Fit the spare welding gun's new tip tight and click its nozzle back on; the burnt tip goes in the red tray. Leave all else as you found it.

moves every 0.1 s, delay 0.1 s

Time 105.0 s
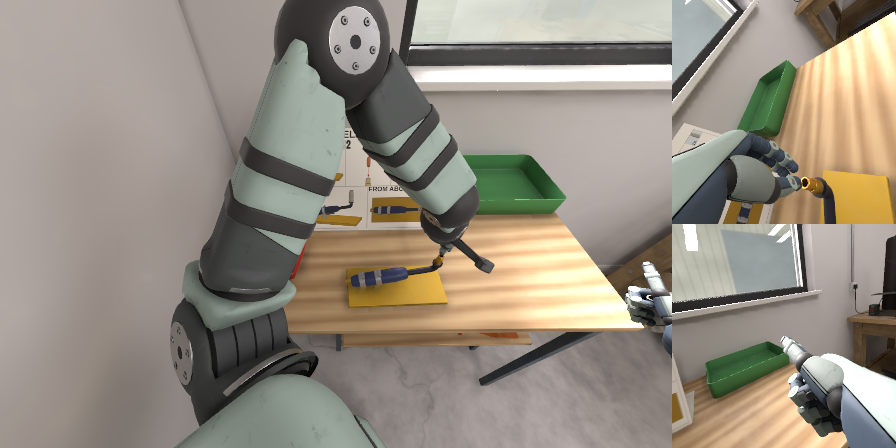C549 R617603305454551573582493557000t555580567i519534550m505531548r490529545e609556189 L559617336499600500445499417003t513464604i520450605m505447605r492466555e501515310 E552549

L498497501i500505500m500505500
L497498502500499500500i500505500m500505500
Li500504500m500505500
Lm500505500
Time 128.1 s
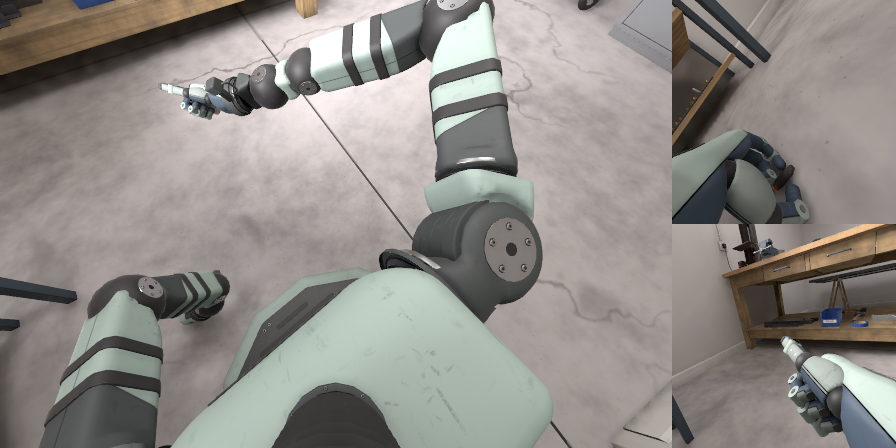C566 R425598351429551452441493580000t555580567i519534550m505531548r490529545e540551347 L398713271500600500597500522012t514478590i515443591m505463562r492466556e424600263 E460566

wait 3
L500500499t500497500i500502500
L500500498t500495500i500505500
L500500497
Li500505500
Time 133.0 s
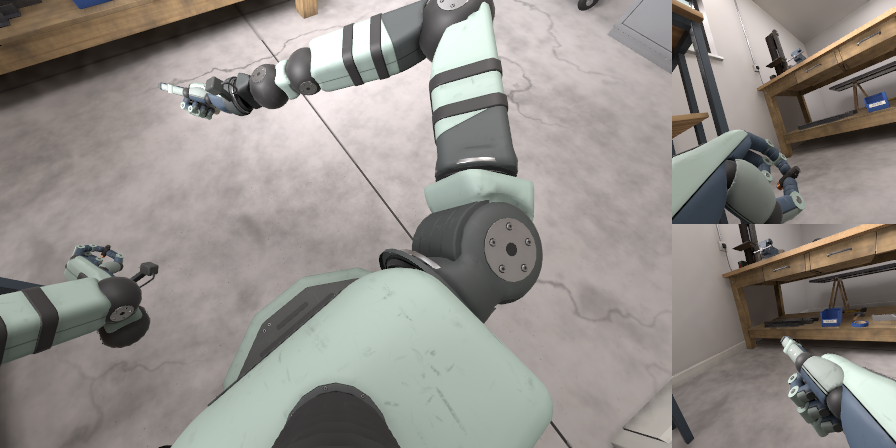C566 R425598351429551452441493580000t555580567i519534550m505531548r490529545e540551347 L382628296471563572581557483000t515471590i517454592m505462553r491464547e394557242 E460566

L510443517492507511500e522440503
L505450513491506509500e551424522
L502455510490504508500e579419531
L498457508491503507500e590430522
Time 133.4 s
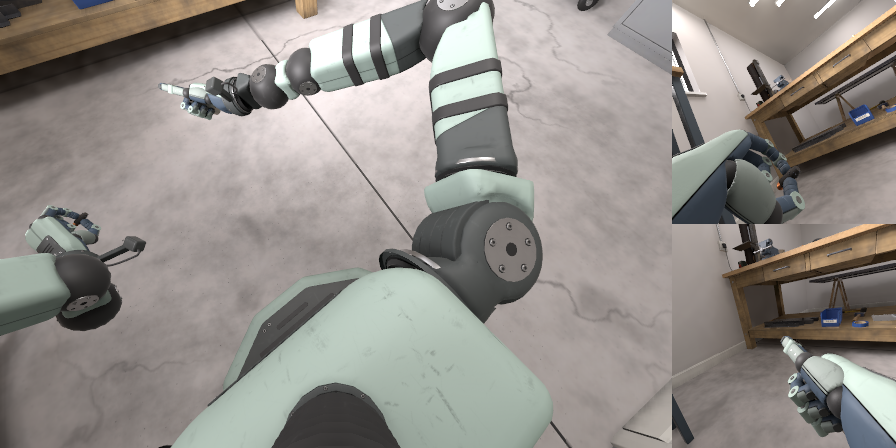C566 R425598351429551452441493580000t555580567i519534550m505531548r490529545e540551347 L385606302467567567569565468000t515471590i517454592m505462553r491464547e403534241 E460566

L497462506492502506500t502494498i500506496e573452507
L499477503495502504500e540477500
L501492501e512494500
Le501500501
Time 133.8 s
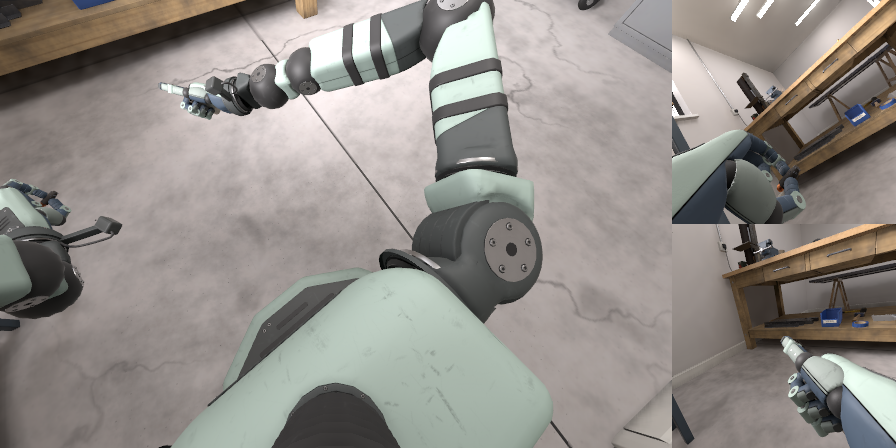C566 R425598351429551452441493580000t555580567i519534550m505531548r490529545e540551347 L384594304464571561563567460001t516471590i516454591m505462553r491464547e431512247 E460566

hold
hold
R500497499 L500498499
R500494499e499495500 L500495499e499496501
R500490499e499491500 L500491499e498492501
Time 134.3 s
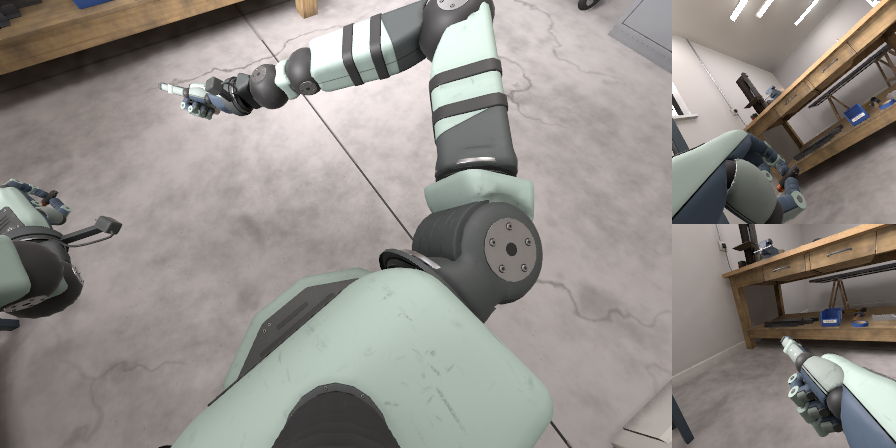C566 R425598351429551452441493580000t555580567i519534550m505531548r490529545e540550347 L384594304464571561563567460001t516471591i516454591m505462553r491464547e432511246 E460566

R500487500e499488500 L501487500e498489502
R500485500e499486500 L501485500e499486501
R500481499e499482500 L500481500e500483501
R501477499e500480500 L500478499e500480500
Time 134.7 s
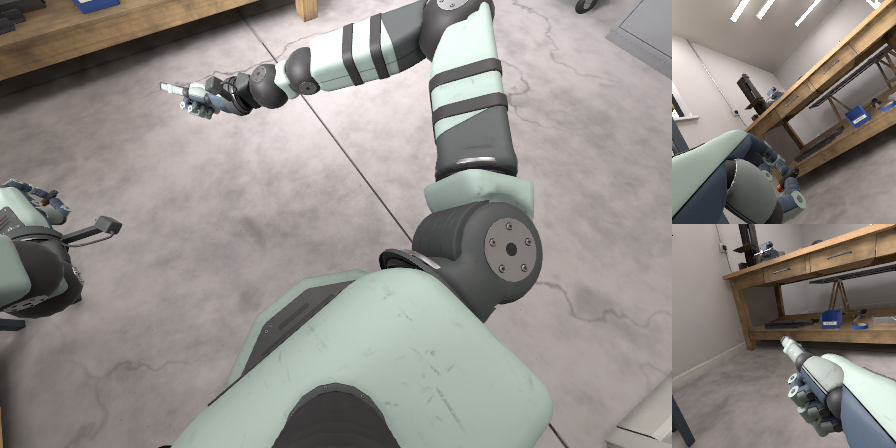C566 R425598351429551452441493580000t555580567i519534550m505531548r490529545e540551347 L384594304464571561563567460001t516471591i516454591m505462553r491464547e432512246 E460566

R501475499e500478500 L500475499e502477499
R500473500e500477500 L500474499e503476498
R500475499e499478500 L500476499e502478499
R500478499e499479500 L501479499e500480501
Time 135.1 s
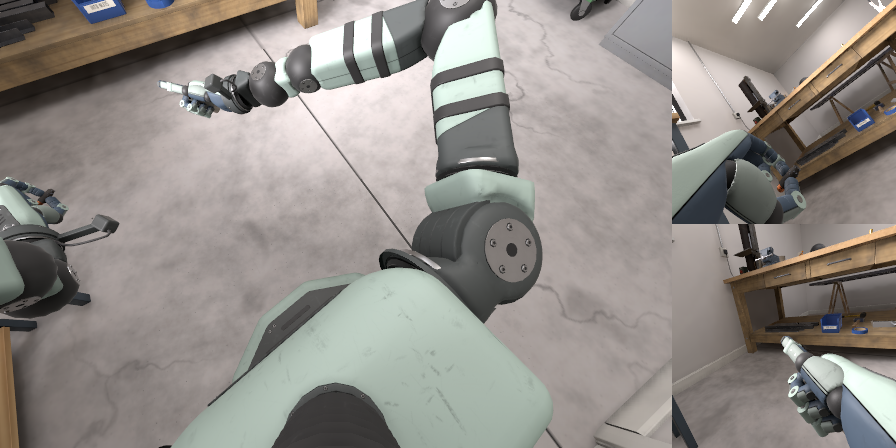C566 R425597351429551452441493580000t555580567i519534550m505531548r490529545e540550347 L384592304464571561563567460001t516471591i516454591m505462553r491464547e433511245 E460566

R500480499e498480500 L501480499e499481502
R500478499e498479500 L500478500e500480501
R500479499e499480500 L500479500e499481501
R500478499e499480500 L500479499e499480501
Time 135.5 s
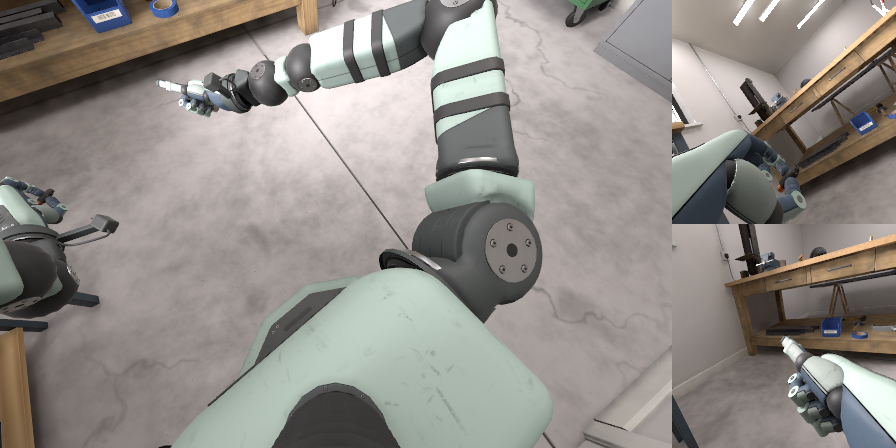C566 R425596351429551452441493580000t555580567i519534550m505531548r490529545e540549346 L384592304464571561563567460001t516471591i516454591m505462553r491464547e433510245 E460566

R500478500e499479500 L500478499e499480501
R500478500e499479500 L500478499t500493497e499480501
R500478499e499479500 L501478499e500480501
R500479499e499480500 L501479499e499480501
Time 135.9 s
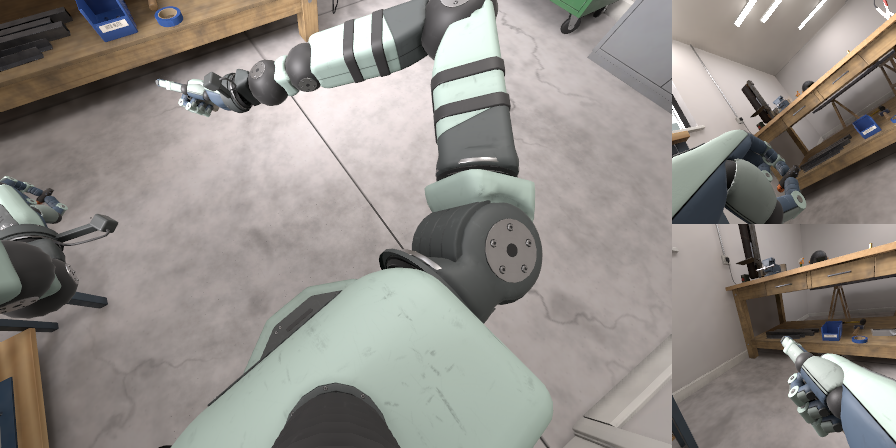C566 R425596351429551452441493580000t555580567i519534550m505531548r490529545e540550347 L384592304464571561563567460001t516471591i516454591m505462553r491464547e433511245 E460566

R500478499e499480500 L500479500e499480502
R500478499e499479500 L500478500e499480501
R500478499e499479500 L500478499e499480501
R501476499e499478500 L501477499e500479500
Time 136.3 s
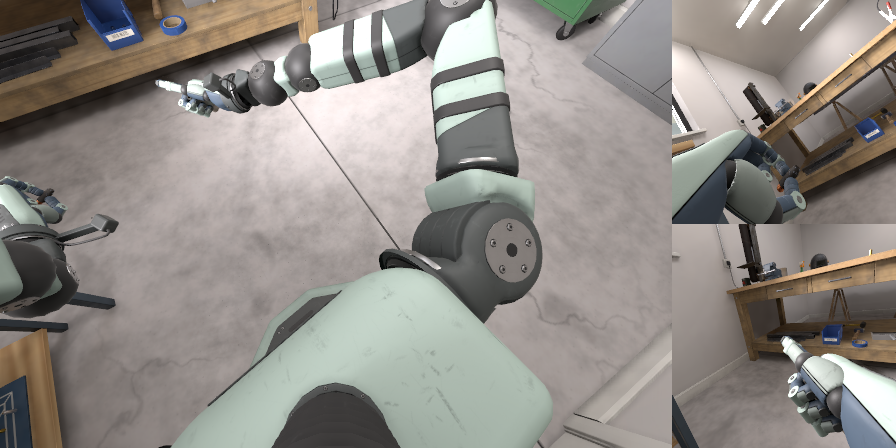C566 R425596351429551452441493580000t555580567i519534550m505531548r490529545e540550346 L384592304464571561563567460001t515471591i516454591m505462553r491464547e433511245 E460566

R501479499e499480500 L500480499e499481502
R500478499e499480500 L500479499e499480501
R500479499e498480500 L500479499e499480501
R500478499e499480500 L501478499e499480501
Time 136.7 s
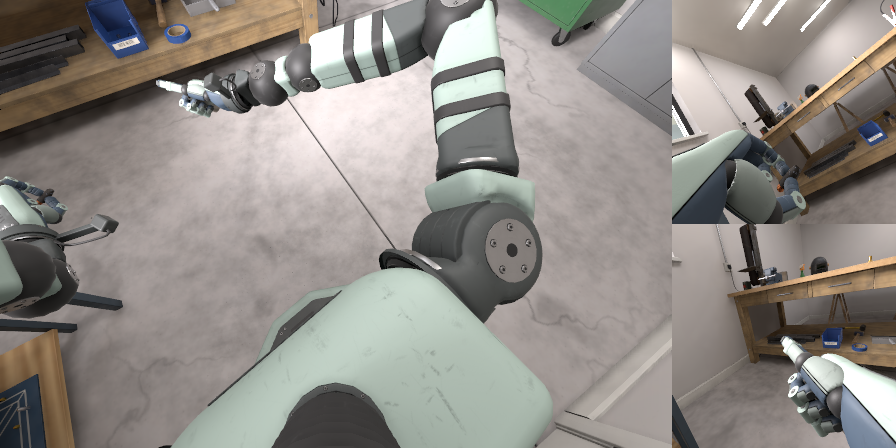C566 R425596351429551452441493580000t555580567i519534550m505531548r490529545e540550346 L384592304464571561563567460001t515471591i516454591m505462553r491464547e433511245 E460566

R500478499e499479500 L501478499e500480501
R500478499e499479500 L500478499e500480501
R500478499e498479500 L500479499e499481502
R500478499e499480500 L500479499e499480502
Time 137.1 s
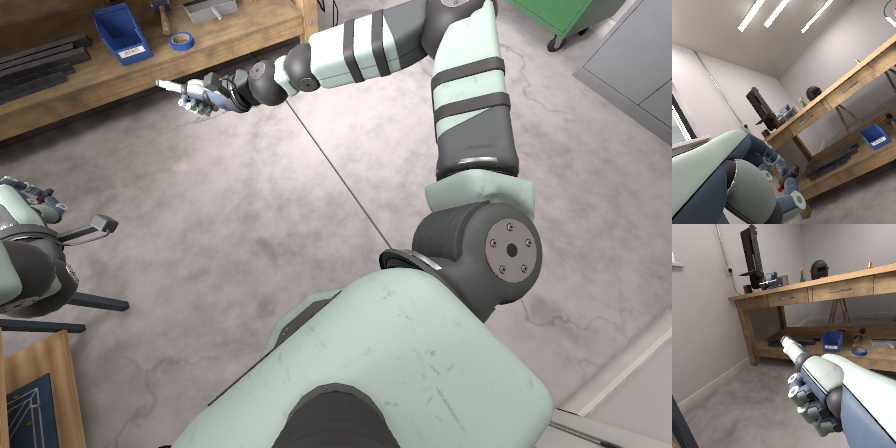C566 R425596351429551452441493580000t555580567i519534550m505531548r490529545e540549346 L384592304464571561563567460001t515471591i516454591m505462553r491464547e433510245 E460566

R500478499e499479500 L501478499e500479501
R501479499e499479500 L501479499e499480501
R500479499e499480500 L501479499e499481501
R500478499e499480500 L500479499e499481501
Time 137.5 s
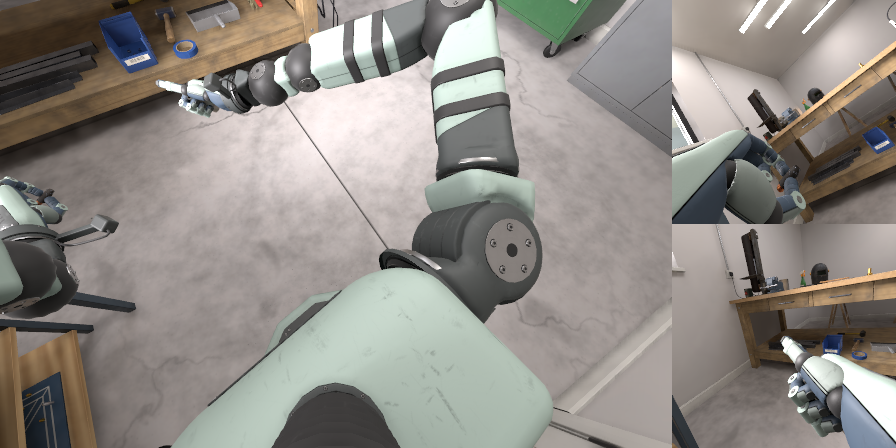C566 R425596351429551452441493580000t555580567i519534550m505531548r490529545e540549346 L384592304464571561563567460001t515471591i516454591m505462553r491464547e433510245 E460566

R500478499e499480500 L500479499e499480501
R500478499e499479500 L500478499e500480501
R500479499e498480500 L500479499e499481502
R500478499e499479500 L500478499e500480501
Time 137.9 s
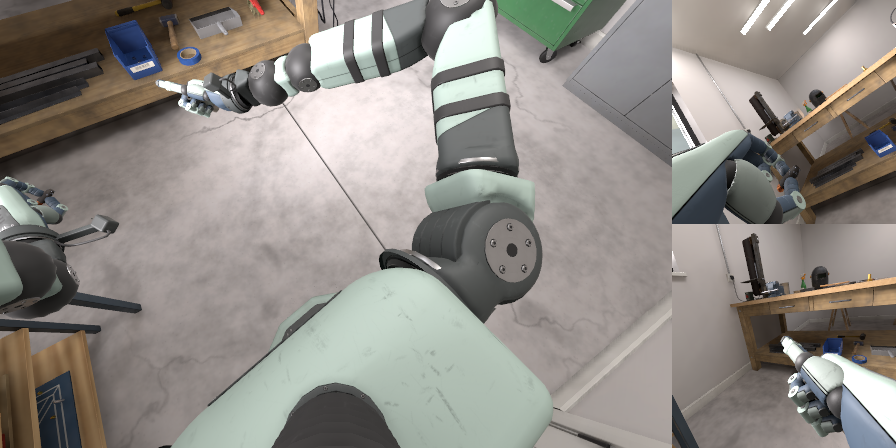C566 R425596351429551452441493580000t555580567i519534550m505531548r490529545e540549346 L384592304464571561563567460001t515471591i516454591m505462553r491464547e433510245 E460566

R500478499e499480500 L501479499e499480501
R501477499e499479500 L501478499e500480501
R501478499e499479500 L501479499e499480501
R500479499e498480500 L500479499e499481502
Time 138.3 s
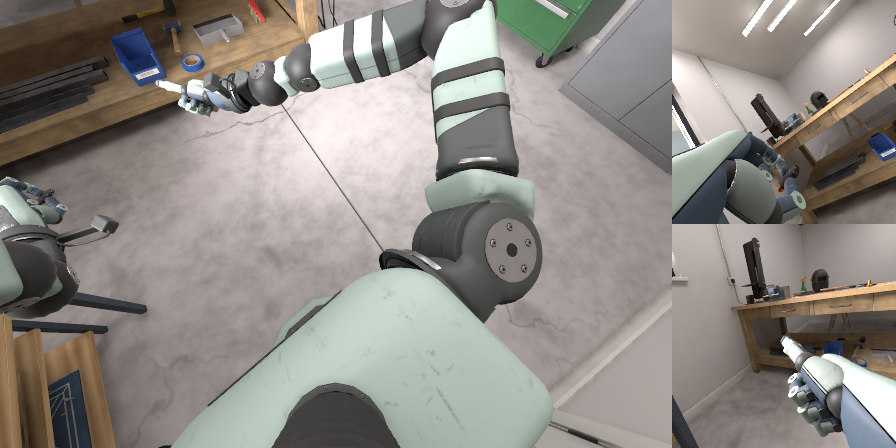C566 R425596351429551452441493580000t555580567i519534550m505531548r490529545e540550346 L384592304464571561563567460001t515471591i516454591m505462553r491464547e433511245 E460566

R500482499e497481501 L500481499e497482503
R500484499e497482501 L500484499e495484505
R500487499e498487501 L501488499e496488504
R500491499e498492500 L500491499t499493496i501506497e498493502
